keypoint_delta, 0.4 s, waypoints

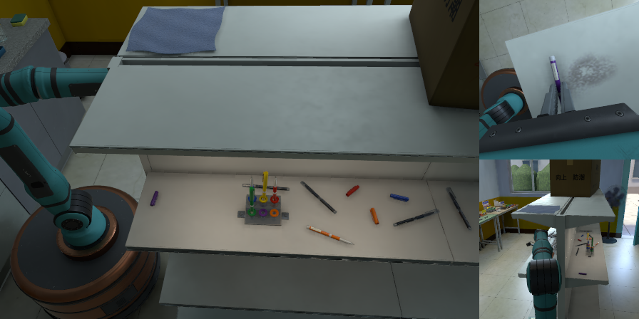R -246 895 991, 3 98 20, 100 -1 -9, 8. Base. Camera 923, -3 74 67, 100 4 0

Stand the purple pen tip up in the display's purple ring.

R381482513538491530529484531 B500500500
